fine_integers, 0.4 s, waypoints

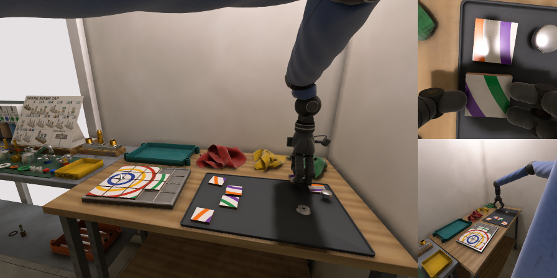R 926 -479 42, 0 0 -100, -92 -39 0, 46, tips 0 -35 159, 15 34 160, -15 34 160. Base. Camera 225 -571 390, 79 54 -29, 56 -83 -1
92564,-47874,4248,-26152,17378,-73,4602,0,-3490,15873,1517,3363,16019,-1517,3361,16013,0,0,0

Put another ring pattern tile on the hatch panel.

89928,-41366,7856,-24265,19946,-57,3106,0,-3060,15713,1517,2963,15867,-1517,2961,15861,-1,-2,0
